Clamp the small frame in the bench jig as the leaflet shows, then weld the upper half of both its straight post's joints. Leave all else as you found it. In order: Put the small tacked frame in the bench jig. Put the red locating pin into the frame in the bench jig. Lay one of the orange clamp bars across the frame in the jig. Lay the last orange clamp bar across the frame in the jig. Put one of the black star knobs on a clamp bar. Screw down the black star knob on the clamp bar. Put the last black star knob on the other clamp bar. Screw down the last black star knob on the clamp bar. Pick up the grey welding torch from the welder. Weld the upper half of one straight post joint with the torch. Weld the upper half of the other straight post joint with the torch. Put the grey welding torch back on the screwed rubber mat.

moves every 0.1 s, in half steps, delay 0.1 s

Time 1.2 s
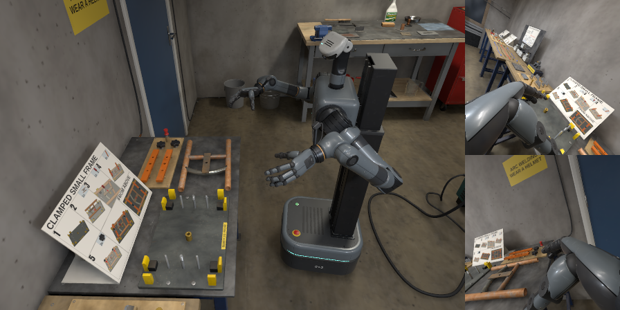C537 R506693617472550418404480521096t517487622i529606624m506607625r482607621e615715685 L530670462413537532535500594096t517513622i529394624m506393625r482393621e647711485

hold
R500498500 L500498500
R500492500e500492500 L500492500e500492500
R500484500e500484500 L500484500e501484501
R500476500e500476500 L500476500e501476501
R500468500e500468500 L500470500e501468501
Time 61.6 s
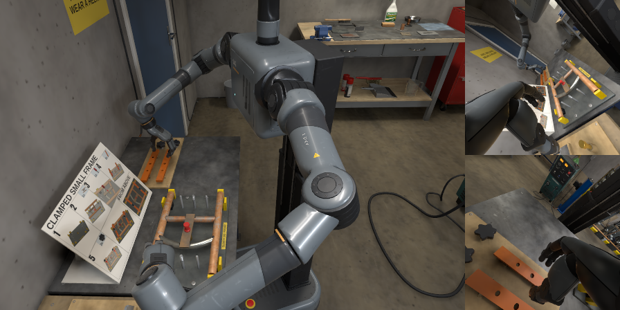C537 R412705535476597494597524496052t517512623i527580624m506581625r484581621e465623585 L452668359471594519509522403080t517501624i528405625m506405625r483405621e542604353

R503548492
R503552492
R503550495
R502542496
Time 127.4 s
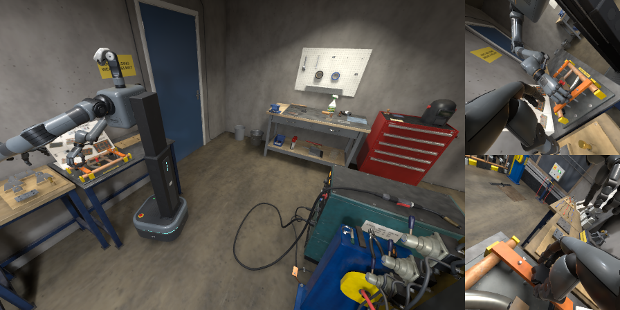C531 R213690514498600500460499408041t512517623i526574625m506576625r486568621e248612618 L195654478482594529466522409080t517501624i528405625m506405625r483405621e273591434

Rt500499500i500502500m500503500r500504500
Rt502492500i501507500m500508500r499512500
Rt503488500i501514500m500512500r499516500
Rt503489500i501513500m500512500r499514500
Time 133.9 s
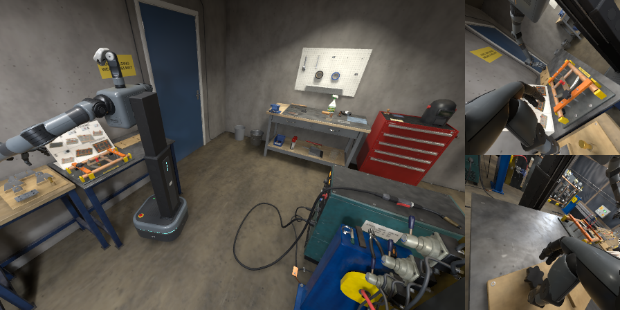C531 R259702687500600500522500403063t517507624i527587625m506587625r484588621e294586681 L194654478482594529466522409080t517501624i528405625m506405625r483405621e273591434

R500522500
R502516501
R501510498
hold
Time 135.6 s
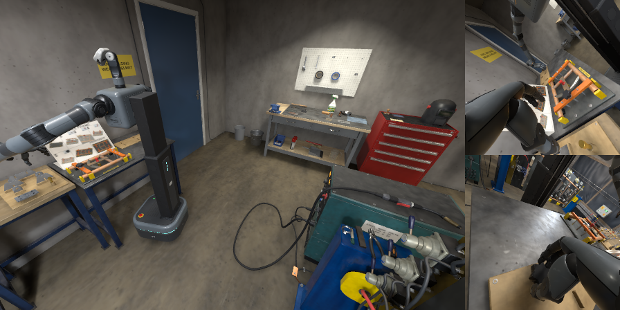C531 R259706686500600500522500403040t517516624i526574625m506572625r485571621e293589681 L194654478482594529466522409080t517501624i528405625m506405625r483405621e273591434

Rt503532492i499483496m500492497
Rt504543485i498477493m500488496
Rt505540485m500487496
Rt506541484i498474492m500484495r500498500
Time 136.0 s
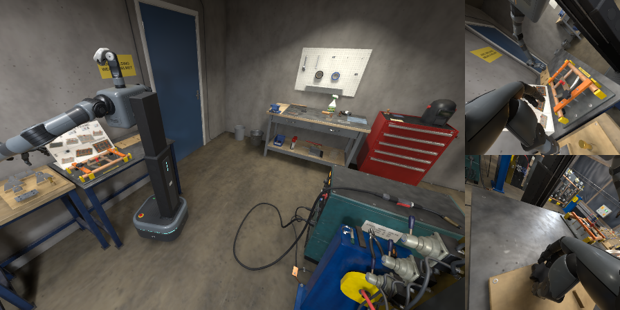C531 R259706687500600500522500403036t515521623i526573625m506573625r486568621e293589681 L194654478482594529466522409080t517501624i528405625m506405625r483405621e273591434

R500500500
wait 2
R500492500
R500482500
R499468497
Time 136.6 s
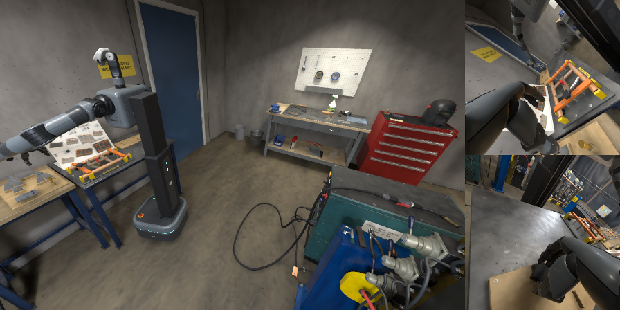C531 R259705687500600500522500403036t515521623i526573625m506573625r486566621e293587681 L194654478482594529466522409080t517501624i528405625m506405625r483405621e273591434

R498456488500496500500
R495446474500490500500
R492442458498484499500
R488442439498476499500e500448500 Le500498500
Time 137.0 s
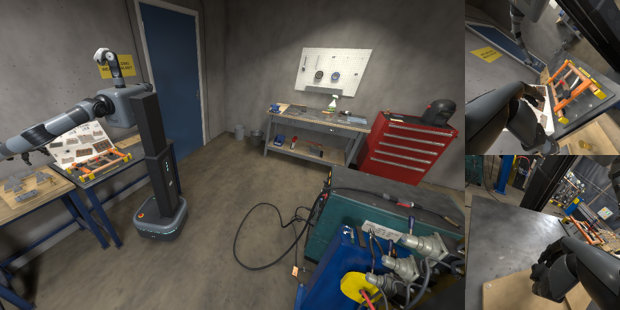C531 R258695683500600501528501404036t515521623i526573625m506573625r486566621e296577683 L194654478482594529466522409080t517501624i528405625m506405625r483405621e273591434

R485444427498468499500
R484454424498466499500
R486466425499464497500
R487476427499464497500
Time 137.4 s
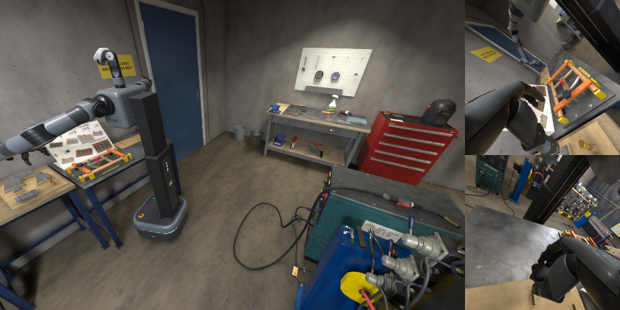C531 R255684667500600501550501413036t515521623i526573625m506573625r486566621e294569682 L194654478482594529466522409080t517501624i528405625m506405625r483405621e273591434

R490482431498464499500t508540485
R489486433498464499500
R489488433500466500500
R490488431500466500500
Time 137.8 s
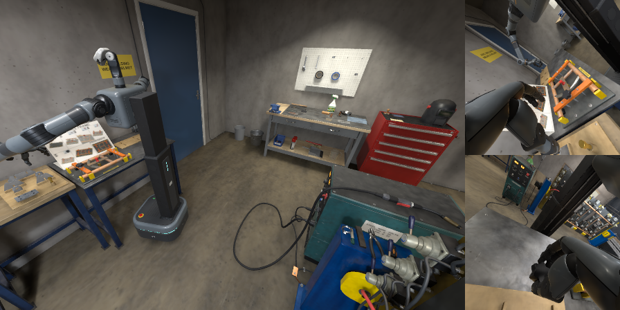C531 R253680652500600500572500430036t517521624i526573625m506573625r486566621e287569680 L194654478482594529466522409080t517501624i528405625m506405625r483405621e273591434

R491486433498464499500
R490486435498464499500e452494480
R491488433500464500500
R491488433500464500500
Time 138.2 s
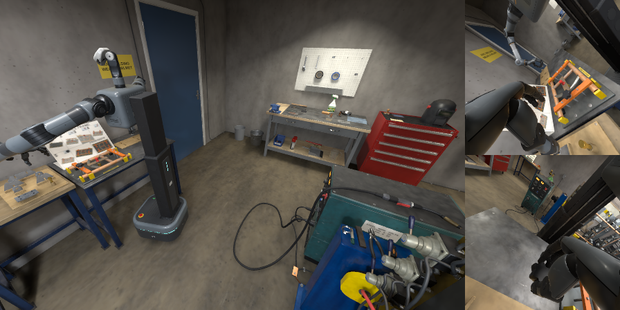C531 R250677638500600500588501452036t518521624i526573625m506572625r486566621e277568676 L194654478482594529466522409080t517501624i528405625m506405625r483405621e273590434

R491486433499466497500
R489486433499466497500
R489486433500464500500
R491488433500464500500
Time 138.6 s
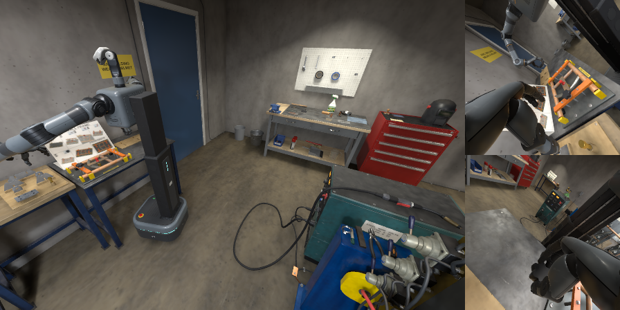C531 R248675623501600500598500478036t518521624i526573625m506572625r486566621e265569669 L194654478482594529466522409080t517501624i528405625m506405625r483405621e273590434

R492490436500464500500
R492494436499466502500e450504449
R494498437499466502500e449500444
R497502438500464500500
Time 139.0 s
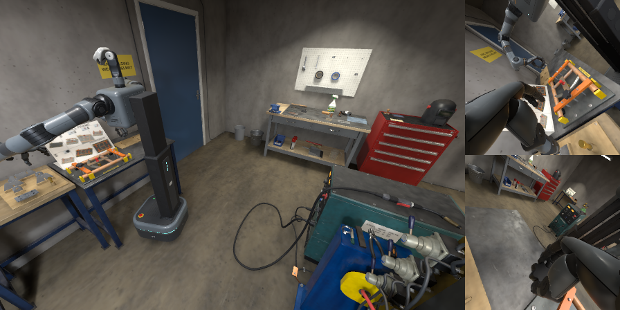C531 R246673608500600501600500505036t518521624i526573625m506572625r486566621e254570658 L194654478482594529466522409080t517501624i528405625m506405625r483405621e273591434

R495506439500464500500
R496510442499464502500t505541484
R497508440499464502500
R497508440499464502500
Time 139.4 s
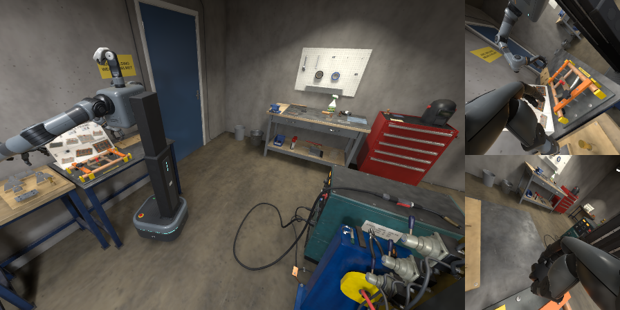C531 R245675595499600500595501532036t517521624i526573625m506573625r486566621e245573644 L194654478482594529466522409080t517501624i528405625m506405625r483405621e273590434

R497508440499466502500
R496508442499466502500
R497510445499466502500
R498518452499472502500
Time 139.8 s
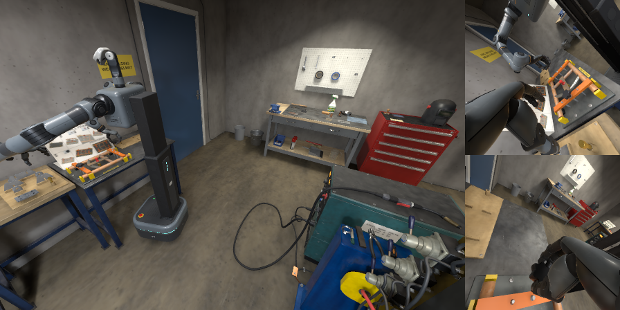C531 R244677582498600500583502556036t517521624i526573625m506573625r486566621e239577629 L194654478482594529466522409080t517501624i528405625m506405625r483405621e273590434

R499528465500478500500
R499536480500486500500
R499540491499494502500
R501532498
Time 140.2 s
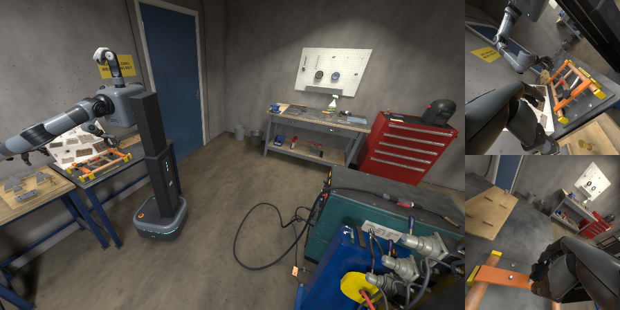C531 R244683575498600500574501568036t517521624i526573625m506573625r486566621e238582621 L194654478482594529466522409080t517501624i528405625m506405625r483405621e273590434

R502520501
R499510502
hold
hold
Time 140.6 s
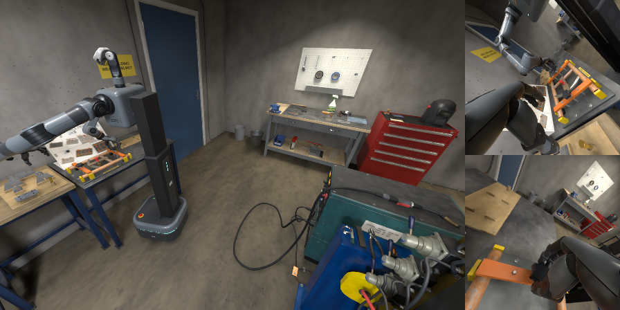C531 R244688575498600500574502568036t517521624i526573625m506573625r486566621e239584620 L194654478482594529466522409080t517501624i528405625m506405625r483405621e273590434

hold
R502500501
hold
R503500499
R504500500501500498500
R504502500
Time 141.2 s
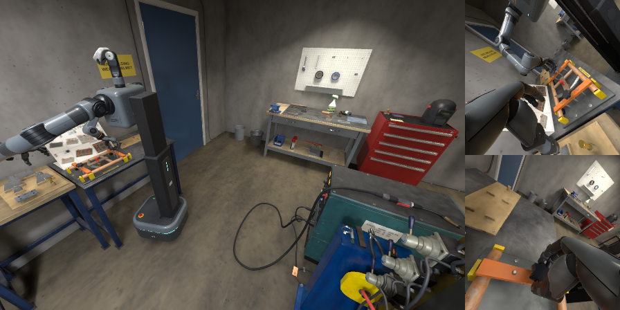C531 R244688575498600500574502568036t517521624i526573625m506573625r486566621e239585620 L194654478482594529466522409080t517501624i528405625m506405625r483405621e273590434

R503506499
R502508501
R502508501
R500506500
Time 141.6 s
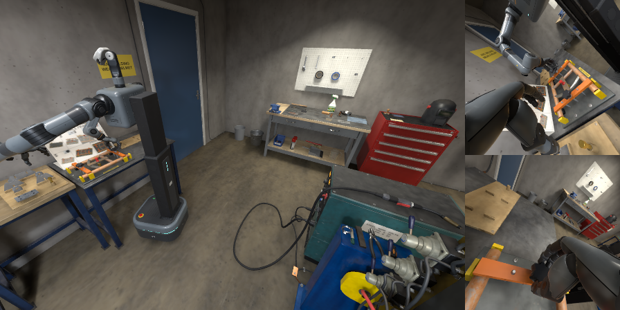C531 R245689575499600500574501568036t517521623i526573625m506573625r486566621e239586619 L194654478482594529466522409080t517501624i528405625m506405625r483405621e273590434

R500504500
R500506500500508500500
R500506500500516500500
R499506502500524500500
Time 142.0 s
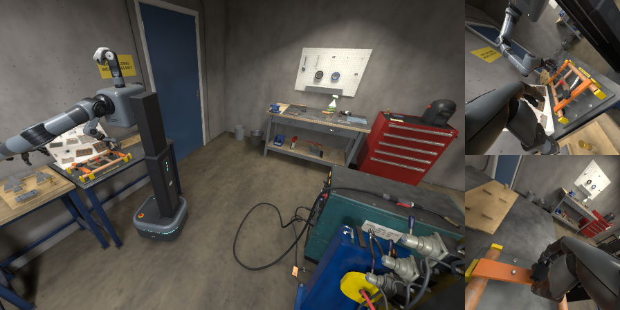C531 R245689575499600500577501563036t517521623i526573625m506573625r486566621e239586620 L195654478482594529466522409080t517501624i528405625m506405625r483405621e273590434

R499506502500532500500
R500506500500536500500
R499506502500536500500
R499504502500536500500
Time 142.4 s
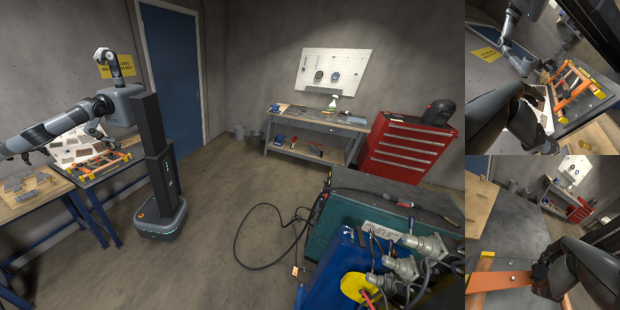C531 R245689575499600501591501542036t516521623i526573625m506573625r486566621e240588625 L195654478482594529466522409080t517501624i528405625m506405625r483405621e273591434

R500504500500538500500
R500506500500538500500
R500506500500536500500
R499504502500536500500
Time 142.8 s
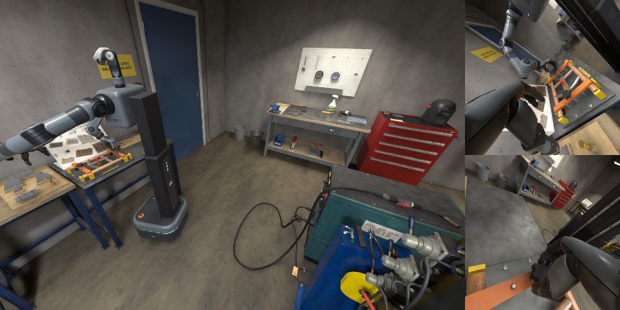C531 R245689575499600502599501516036t516521623i526573625m506573625r486566621e242590631 L195654478482594529466522409080t517501624i528405625m506405625r483405621e273591434

R500504500500536500500
R500504500500536500500e508502527
R499504502500532500500
R499500502500520500500
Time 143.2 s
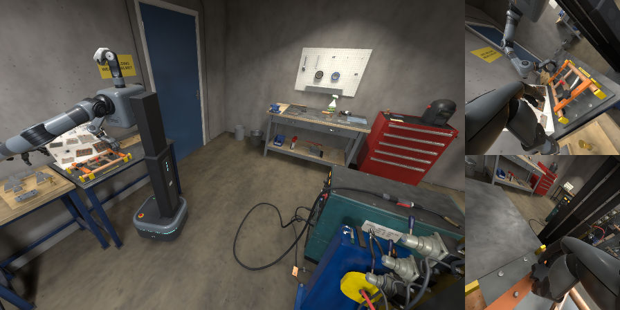C531 R245689575499600502600501491036t516521623i526573625m506573625r486566621e244590637 L195654478482594529466522409080t517501624i528405625m506405625r483405621e273591434

R500498500
R500494500
R500490500
R500490500
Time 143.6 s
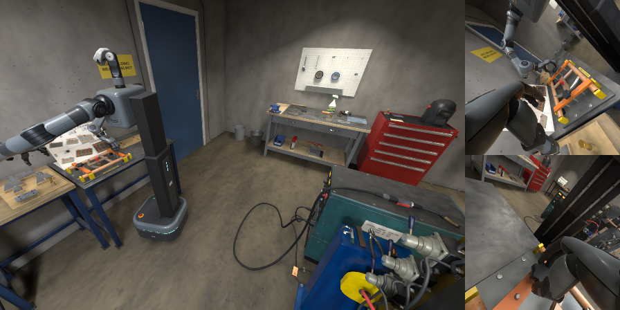C531 R245689575499600502599501488036t516521623i526574625m506573625r486566621e244590638 L194654478482594529466522409080t517501624i528405625m506405625r483405621e273591434

R500490500
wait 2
R500496500t503522495i499486497m500491498
R500500500t500499500i500499500m500499500
Ri500501500m500501500r500501500
Rt500499500i500501500m500502500r500502500
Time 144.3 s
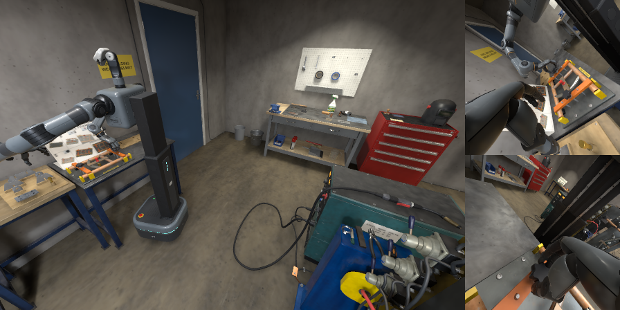C531 R245689575499600502599501488040t516518624i526575625m506574626r486566621e244590638 L195654478482594529466522409080t517501624i528405625m506405625r483405621e273591434

Rt500499500i500502500m500502500r500503500
Rt500498500i500502500m500502500r500504500
Rt500492499i501507499m500508499r499512500
R502500501499500497500t501489500i501513499m500512499r499516500
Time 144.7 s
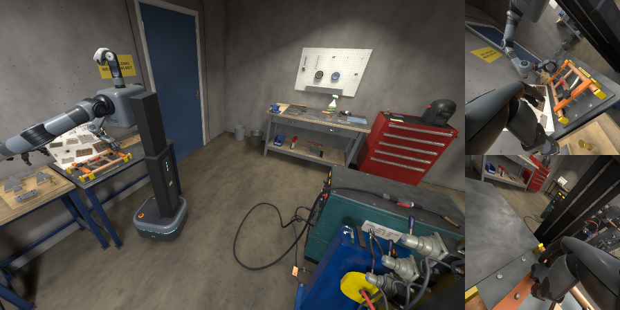C531 R244689575499600502599501487047t516516624i526579625m506578625r485572621e244590638 L194654478482594529466522409080t517501624i528405625m506405625r483405621e273591434

R499498502496500488500t501492500i501509500m500508499
R497494501496500479500i500502500m500502500
R497492501497500471500i500497500m500499500
R499494502495500470500t500501500
